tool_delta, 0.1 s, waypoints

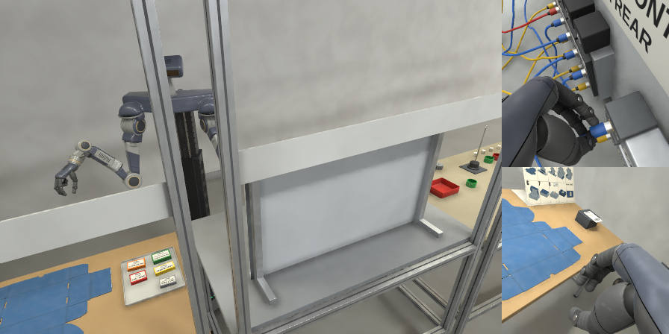R -912 815 1330, 7 94 -33, -63 -21 -75, 28, tips 15 25 124, 24 68 125, 6 68 125, -10 40 66, -21 39 59. L 139 886 1164, -5 90 -43, -89 -24 -39, 3, tips 11 -35 124, 24 -55 125, 4 -52 125, -10 -43 56, -22 -42 51. Base. Camera 1917, -2 48 88, 100 5 0

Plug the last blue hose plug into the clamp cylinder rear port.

R504501502501499501499t500500500i500500500m500500500r500500500l500500500 L494501501499501500497t508468486i496517492m502514492r500500500l501501500 B500500499
